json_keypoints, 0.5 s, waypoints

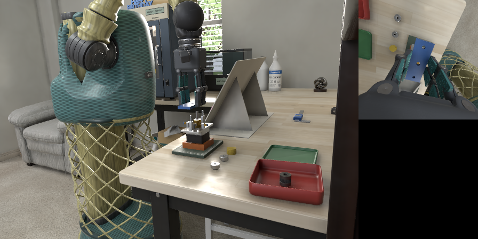R 557 -305 925, 0 -1 -100, -100 4 0, 39. Camera 902 -1020 1054, -47 85 -23, 88 47 -6
{"arm": {"points": [557.2, -303.1, 1044.6, 587.1, -306.0, 924.6, 527.8, -303.4, 924.5]}}

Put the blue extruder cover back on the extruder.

{"arm": {"points": [559.1, -278.7, 1034.6, 584.4, -279.7, 914.7, 534.6, -277.5, 914.5]}}
